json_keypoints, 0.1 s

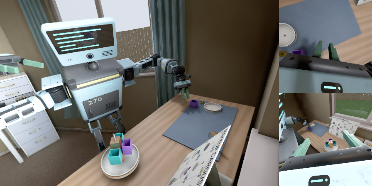R 342 -266 547, 48 81 -34, 87 -49 6, 110. L 415 516 149, 51 -19 -84, -33 -94 1, 22. Base. Camera 965 -141 589, -81 42 -40, 51 85 -14
{"right": {"points": [284.4, -362.8, 587.5, 285.3, -234.0, 542.5, 398.4, -297.5, 550.8]}, "left": {"points": [353.0, 538.9, 249.4, 407.8, 496.2, 149.3, 421.7, 535.8, 148.9]}, "base": [0.0, 0.0, 0.000]}

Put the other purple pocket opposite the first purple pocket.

{"right": {"points": [284.5, -362.8, 587.4, 285.4, -234.0, 542.4, 398.5, -297.5, 550.7]}, "left": {"points": [339.3, 574.5, 243.8, 399.7, 541.7, 143.2, 407.3, 583.0, 143.0]}, "base": [-0.2, 0.0, 0.000]}
